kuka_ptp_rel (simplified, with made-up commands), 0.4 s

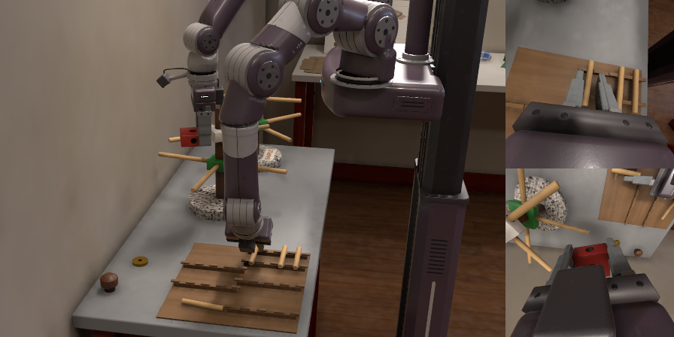R joints -44 53 10 77 0 41 -154, 411 150 261, 0 0 -100, -32 95 0, 57. L joints 46 72 44 66 46 43 -2, 274 251 48, 0 -70 -72, -100 -1 0, 24. Torso joints 872. Base. Camera 70 1538 763, 15 -91 -38, -99 -17 1

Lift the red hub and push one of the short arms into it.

R: PTP_REL {A1 0.02, A2 -0.04, A3 0.03, A4 0.06, A5 0.01, A6 -0.06, A7 -0.03}
R: GRIP(47.0)
L: PTP_REL {A1 0.25, A2 6.58, A3 -2.43, A4 -5.17, A5 -1.12, A6 1.19, A7 1.09}
